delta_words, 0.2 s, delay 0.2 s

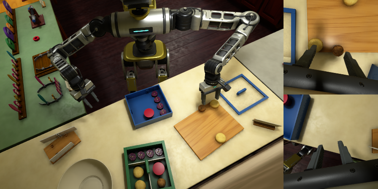R -327 782 461, 27 94 -22, -63 0 -78, 36. L 291 832 476, 10 96 -27, -94 0 -35, 70. Base. Camera 940, -8 84 54, 100 9 0

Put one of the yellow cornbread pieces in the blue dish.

L right 54 down 15 away 18 tipaway 0 B500500500
